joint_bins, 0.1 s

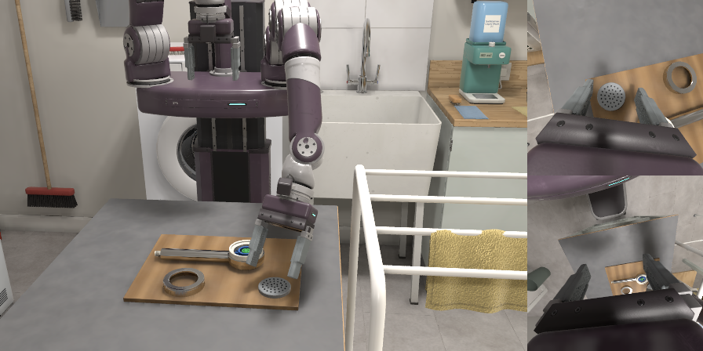R joints -46 10 -5 120 0 55 46, 285 40 336, 0 0 -100, 0 100 0, 94. L joints 9 62 17 66 83 19 71, 663 215 62, 55 -24 -80, -39 -92 2, 75. Torso joints 833. Base. Camera 1508 302 574, -92 -11 -37, -11 99 -1

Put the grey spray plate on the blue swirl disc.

128 128 128 128 128 128 128 255 128 129 127 127 127 128 129 203 128 128 128 128
